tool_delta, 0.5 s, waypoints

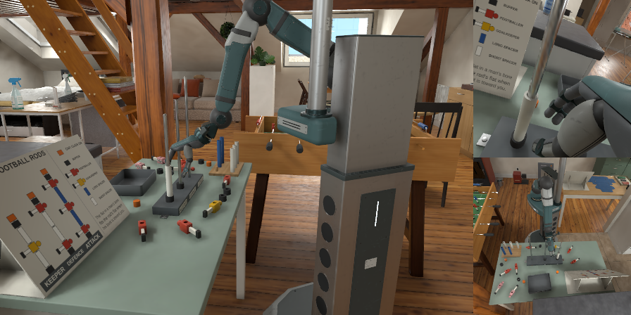R -203 382 1122, -19 92 -33, -92 -6 38, 34, tips 15 22 125, 21 71 125, 4 71 126. Base. Camera 504, 0 28 96, 100 0 0

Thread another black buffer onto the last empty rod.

R458455480497490491510t500496500i500505500m500505500 B500500500
